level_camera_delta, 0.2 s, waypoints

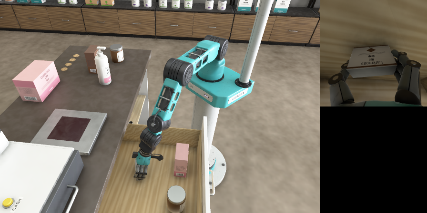R -106 945 641, -29 96 -6, 12 -3 -99, 80, tips 0 -52 122, 19 43 123, 0 44 123, -19 41 123. Camera 987, 0 65 76, 100 0 0

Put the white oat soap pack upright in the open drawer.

R500502500500500500485t500518501i500487500m500486500r500489500
